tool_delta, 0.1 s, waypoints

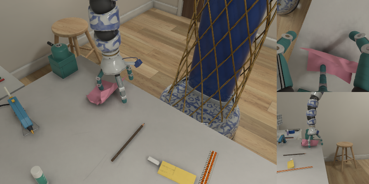R -73 596 643, 11 99 -2, -63 5 -77, 126, tips 0 -73 147, 63 36 146, -58 34 148. Camera 618, 0 69 72, 100 -1 0

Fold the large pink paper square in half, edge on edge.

R506508502500502515499t500500499i501500500m500499501
